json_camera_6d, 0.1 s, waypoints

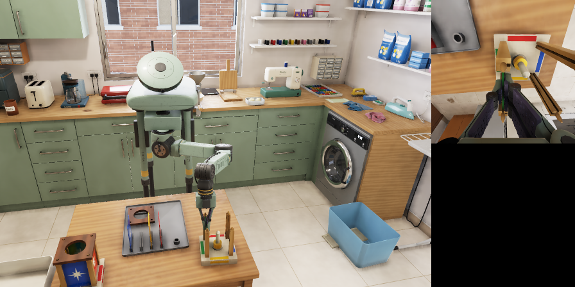R -41 356 1332, 1 98 21, 99 -3 11, 2. Base. Camera 1803, 2 -90 -43
{"arm": {"position": [-0.041, 0.356, 1.332], "rotation": [-0.111, -0.204, 0.973, 0.994, -0.032, 0.106], "gripper": 0.002}, "base": [0.000, 0.000, 0.000]}

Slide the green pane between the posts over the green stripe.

{"arm": {"position": [-0.041, 0.357, 1.332], "rotation": [-0.113, -0.202, 0.973, 0.994, -0.033, 0.108], "gripper": 0.015}, "base": [0.000, 0.000, 0.000]}
